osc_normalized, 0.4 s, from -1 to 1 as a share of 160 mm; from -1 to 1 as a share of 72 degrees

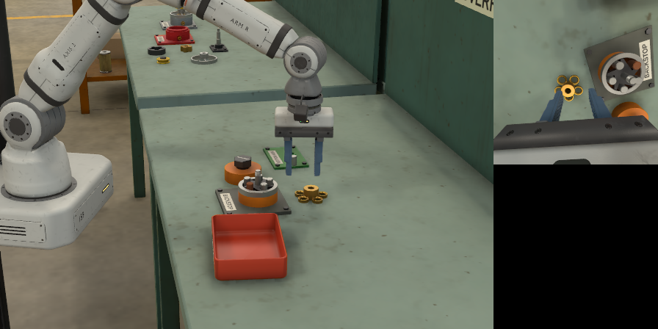R 655 -73 66, 0 0 -100, -99 -13 0, 44. Camera 815 -1568 680, -17 91 -37, 98 18 0

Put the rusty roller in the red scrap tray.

[-0.436, -0.250, 0.164, 0.000, -0.005, -0.388, 0.61]
